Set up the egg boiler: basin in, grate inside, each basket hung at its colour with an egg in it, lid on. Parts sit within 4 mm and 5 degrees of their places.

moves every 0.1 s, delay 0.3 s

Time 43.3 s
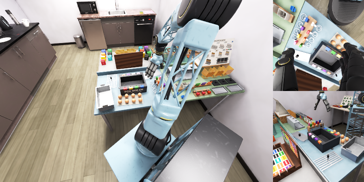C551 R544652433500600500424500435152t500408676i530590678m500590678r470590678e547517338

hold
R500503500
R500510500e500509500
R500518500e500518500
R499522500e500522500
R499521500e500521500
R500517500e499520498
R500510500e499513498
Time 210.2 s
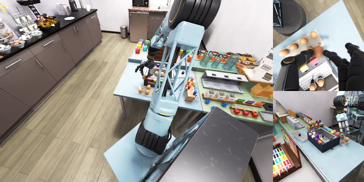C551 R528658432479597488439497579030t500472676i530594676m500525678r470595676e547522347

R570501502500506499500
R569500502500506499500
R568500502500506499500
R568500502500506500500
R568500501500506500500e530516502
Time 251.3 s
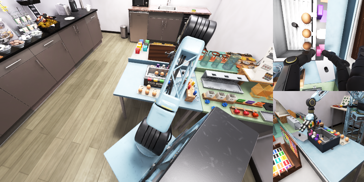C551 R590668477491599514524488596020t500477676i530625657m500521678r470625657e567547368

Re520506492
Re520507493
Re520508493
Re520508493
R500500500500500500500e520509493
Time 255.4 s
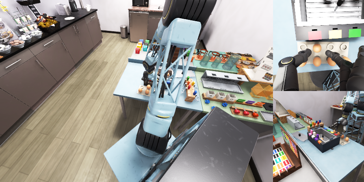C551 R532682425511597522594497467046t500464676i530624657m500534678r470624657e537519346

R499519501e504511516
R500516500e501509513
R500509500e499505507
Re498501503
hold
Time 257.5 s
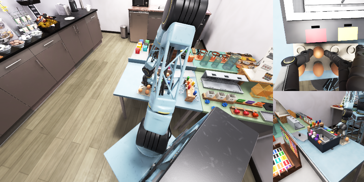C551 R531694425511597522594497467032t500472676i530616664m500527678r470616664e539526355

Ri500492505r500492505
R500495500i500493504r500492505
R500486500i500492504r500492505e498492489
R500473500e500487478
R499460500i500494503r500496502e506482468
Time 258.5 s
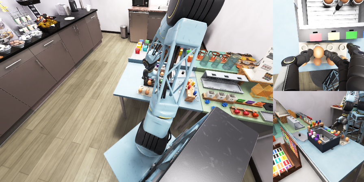C551 R532671425511597522595497468032t500472676i530596676m500527678r470599675e538515337

R539485498499486500500r500497501e506496485
R540491497500486500500e509498491
R542497497500486500500e511500496
R543500497500485500500e513502499
R542500497500485500500e514504500
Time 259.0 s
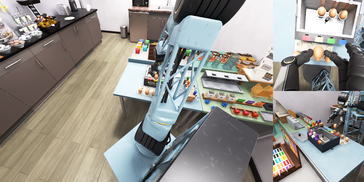C551 R552658424505597524600497491032t500472676i530595676m500527678r470595676e539511324

R543499497500485500500e515504501
R544500497500485499500e519505501
R545500497500484499500e526507500
R548500496500483499500e531509499
R550500496500482500500
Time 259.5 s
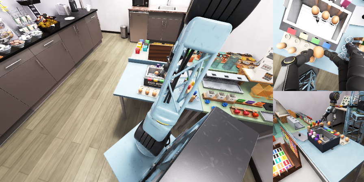C551 R573658423499597524599497517032t500472676i530595676m500527678r470595676e548512324

R556500496500481500500
R562500496500479500500
R566500496500477500500
R567500496500476500500e540522505
R567500495500477499500e529522515
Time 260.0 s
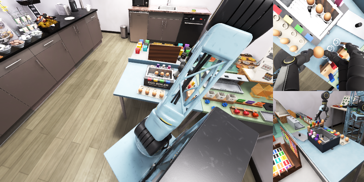C551 R605657421490597522584497554032t500472676i530595676m500527678r470595676e568519324

R566500496500477499500e522523523
R565501497500477499500e526527522
R565504496500477499500e530531522
R561516495500478499500e536537519
R550529497500482499500e538540515
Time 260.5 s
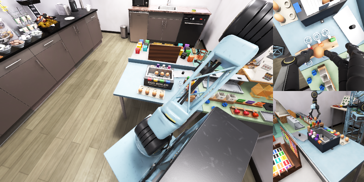C551 R637657419482597516557497582032t500472676i530595676m500527678r470595676e586532331

R530544498500490500500e530535511
R510548500
R500539501
R499525500
R499512499
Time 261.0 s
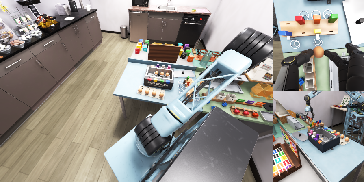C551 R659675417477597511533497594032t500472676i530595676m500527678r470595676e602551339

R499503500501500499500
hold
hold
hold
R492503502
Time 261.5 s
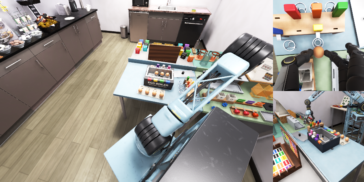C551 R659682418478597512534496594032t500472676i530595676m500527678r470595676e604554340

R484508504501500501500
R482515505502500502500
R487519504
R493520502501500501500
R497517502
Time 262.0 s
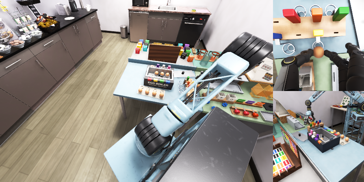C551 R653686419477596513534495594032t500472676i530595676m500527678r470595676e604553341

R500510500
R500503500
hold
hold
hold
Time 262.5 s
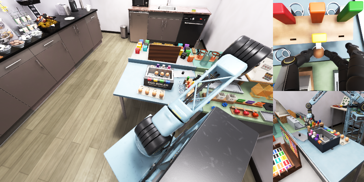C551 R652692420476596514534495594032t500472676i530595676m500527678r470595676e606557342

hold
hold
R500500500
R501500499
R501501499
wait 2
R500500500
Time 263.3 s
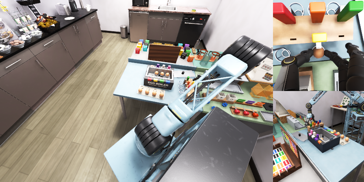C551 R652693419476596514534495594032t500472676i530595676m500527678r470595676e606557342

R500501500
hold
hold
R500501500
R500502500
hold
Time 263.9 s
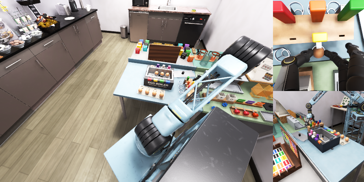C551 R652693420476596514534495594032t500472676i530595676m500527678r470595676e606557342

R500500500
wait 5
R499500500500503500500
R499500500500506500500
R500500499500508500500
R500500499500508500500
hold
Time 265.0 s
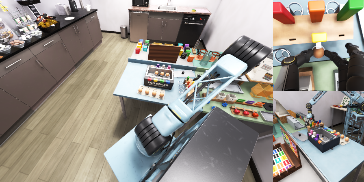C551 R652693420477596515538495592032t500472676i530595676m500527678r470595676e605556342

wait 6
Rt500504499m500493498
Rt500499500m500499500
Rm500501500
Rt500499500
Rt500499500m500501500
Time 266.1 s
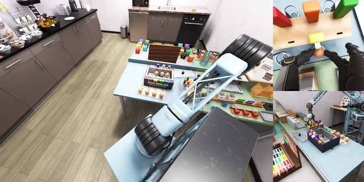C551 R652693419478596516544495590032t500472676i530595676m500527678r470595676e605555342

Rt500499500m500501500
Rt500496500m500504500
Rt500496500
Ri500502499m500502500r500502499
Ri500515492r500515492
R499500500i500520488m500499500r500520489e497499503
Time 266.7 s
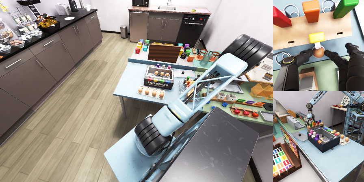C551 R652693419478596516544495590040t500468676i530595676m500532678r470595676e605555342

Ri500520487r500520488e492498510
R499500501i500516489r500516489e488498515
Ri500511491r500511491e487498516
Ri500507494r500507494e486499516
Re486499517
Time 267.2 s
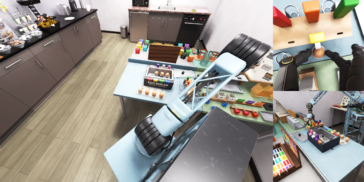C551 R652693419478596516544495590042t500466676i530615665m500532678r470615665e602555345

Rr500502498e486500517
Ri500501499e486500517
Ri500501499e486501517
Re486502517
Re486503517
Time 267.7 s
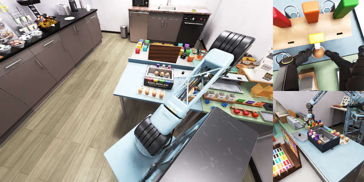C551 R652693419478596517544495589042t500466676i530624657m500532678r470624658e594555354

Re486504517
Re486504517
R499497500e487503514
R499488500e489496505
R500478500500497499500e491490498
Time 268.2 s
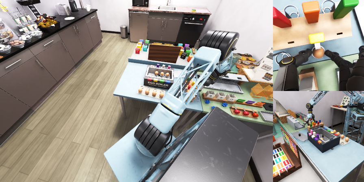C551 R652693419478596517544495589042t500466676i530624657m500531678r470624657e587556363

R500467500499490497500
R499460501499482494500
R498454501499473491500
R495456499499467490500
R493469499500465489500
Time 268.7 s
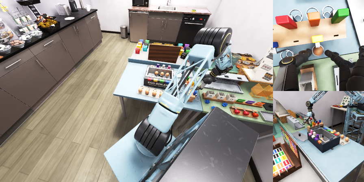C551 R652683419480597514535494593042t500466676i530624657m500531678r470624657e580550362

R490483499502465489500
R488493498504465490500
R488498497505465490500
R488500496507465491500
R487500496508465492500
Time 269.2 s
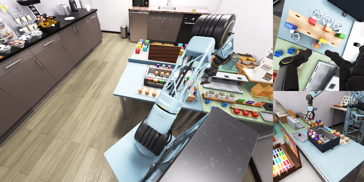C551 R648666419493599508473491596042t500466676i530624657m500531678r470624657e572538355

R488499495509465493500
R489500496509466495500
R490500496509468496500
R492500497508472497500
R494499498507479499500
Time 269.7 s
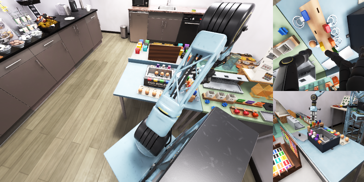C551 R642666417499598520418488556042t500466676i530624657m500531678r470624657e573529341

R496500498504487500500
hold
R499500500501499501500
hold
hold
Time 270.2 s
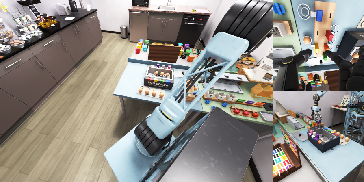C551 R638666416493595529403487519042t500466676i530624657m500531678r470624657e578528332

hold
R501501503495500501500t500502500m500498500
R502502505491500502500t500505500m500495500
R502504508488500502500m500495500
R502505507487500502500t500505500m500495500
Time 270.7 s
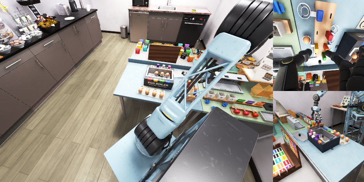C551 R639666417492596528403486519042t500466676i530624657m500531678r470624657e579529334

R503504508488500503500t500505500m500495500
R503504508488500503500t500505500m500495500
R503504507487500502500t500502499m500498499e500521530
R502505508488500502500t500505499i500498502m500493498r500497502e500522529
R501509507490500502500t500503500i500501500m500498500r500501500
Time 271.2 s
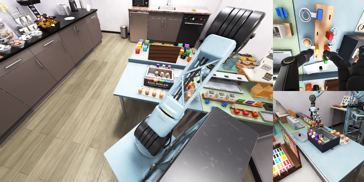C551 R640668419487599509403486522029t500473676i530624657m500525678r470624657e580537347

R501512504492500502500t500502499i500499501m500496499r500500501
R501514502t500500501i500501500m500501501r500502499
R500513501
R500508500500500500500
hold
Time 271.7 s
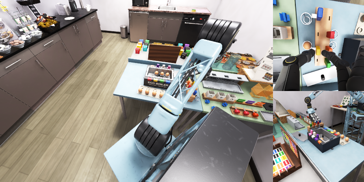C551 R641673422483598490404486524019t500477675i530624657m500519677r470625657e581547358

hold
hold
Rt500503500m500499500
Rt500506500m500495500
hold
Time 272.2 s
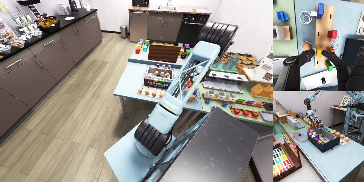C551 R641675423483598490404486524021t500476676i530625657m500521678r470625657e582548359

R499500500t500506500m500495500
Rt500506500m500501500
Rt500502499i500499501m500497499
Rt500503498i500495504m500494498r500497503
Rt500503498i500493506m500491497r500495504
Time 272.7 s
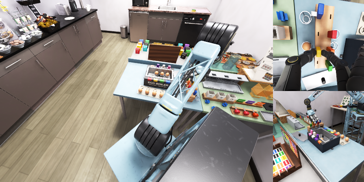C551 R641675423483598490404486524013t500483677i530625657m500519679r470625657e582548359

Ri500493506r500494505
Ri500492506m500494498r500495504
Rr500494505
Rt500505498m500492497r500495504
R500499499t500510497i500496503m500486495r500496503
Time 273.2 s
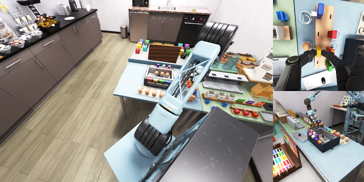C551 R641675423483598490404486524011t500482676i530616664m500517678r470618662e582548359

R500498499t500515494i500493505m500478491r500497502
R500495500i500492505m500477490r500494504
R500492500t500515494i500492505r500492505
R500490500i500493504r500492505
R500489500i500493504r500493504
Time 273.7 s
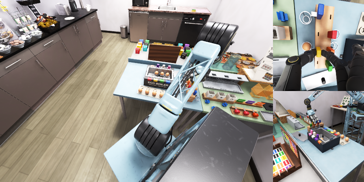C551 R641674422483598490404486524010t500483676i530607670m500516678r470611668e582548359

R500487500r500493504
R500486500
R500485500i500497501r500495502
R500486500
R500491499i500498501r500497501
